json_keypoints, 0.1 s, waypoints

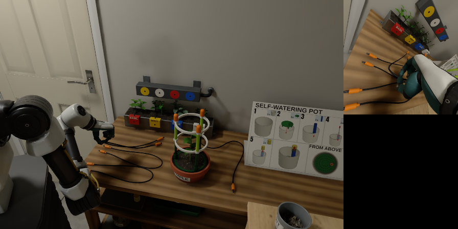R 288 -364 121, -16 -10 -98, 57 -82 0, 0, tips 18 36 107, 19 51 108, 7 45 63, -10 43 56, -22 42 51. Base. Camera -618 -363 823, 80 -27 -54, -33 -95 0
{"arm": {"points": [306.5, -351.4, 238.6, 282.0, -355.7, 120.7, 293.3, -372.2, 120.7], "thumb": [17.9, 36.2, 106.5], "index": [19.1, 51.1, 108.4], "middle": [6.9, 44.8, 62.8], "ring": [-10.0, 43.4, 56.0], "little": [-22.3, 42.2, 50.6]}, "base": [0.0, 0.0, 0.000]}

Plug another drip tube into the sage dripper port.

{"arm": {"points": [288.0, -345.4, 224.3, 262.1, -347.8, 106.7, 273.9, -364.0, 106.1], "thumb": [17.9, 42.9, 103.4], "index": [20.2, 44.0, 103.8], "middle": [6.8, 44.4, 64.4], "ring": [-10.2, 42.7, 56.7], "little": [-21.9, 41.7, 51.0]}, "base": [0.2, 0.7, 0.001]}
